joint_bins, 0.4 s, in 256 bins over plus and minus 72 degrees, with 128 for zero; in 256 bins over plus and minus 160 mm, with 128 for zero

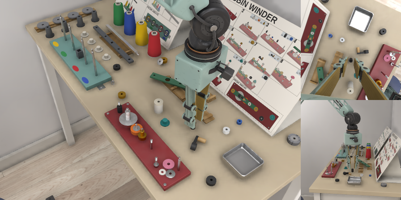R joints 25 47 86 0 47 50, 826 -371 871, 0 0 -100, -97 -26 0, 28. Torso joints 57. Camera 358 -846 1602, 39 59 -71, 83 -56 -1

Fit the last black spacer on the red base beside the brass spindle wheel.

128 130 129 128 126 128 40 128
